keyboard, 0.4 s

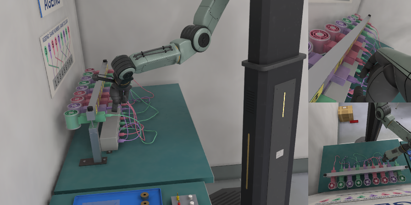R -202 543 1287, -21 98 4, -1 -4 100, 12, tips 22 35 129, 23 78 130, 8 52 89, -14 49 80. Base. Camera 713, -3 38 93, 100 7 0

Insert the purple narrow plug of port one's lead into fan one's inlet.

> d12 r21 w1 middle 0 0 1
